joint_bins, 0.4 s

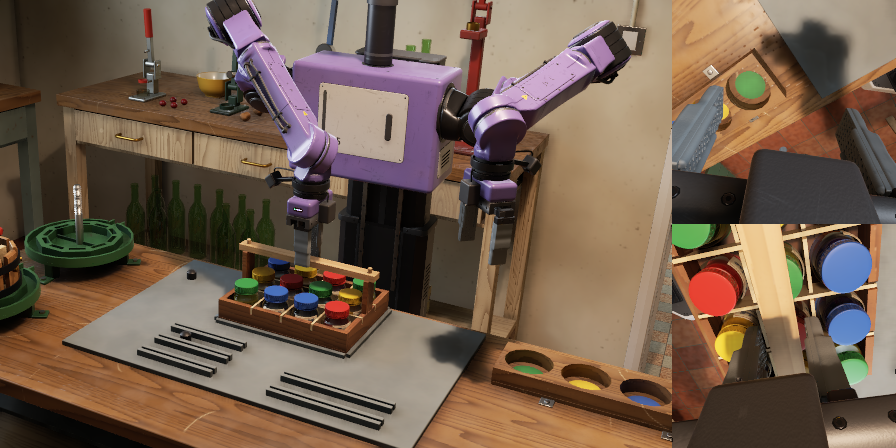R joints 133 -2 45 99 123 59 141, 433 21 138, 0 0 -100, 100 -5 0, 34. L joints 161 49 15 107 -29 -86 2, 466 350 242, 0 0 -100, -74 -68 0, 94. Torso joints 743. Base. Camera 1813 606 789, -87 -34 -36, -38 92 6

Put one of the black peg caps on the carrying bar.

134 141 127 120 127 147 105 92 128 128 128 128 128 128 128 255 128 128 128 128
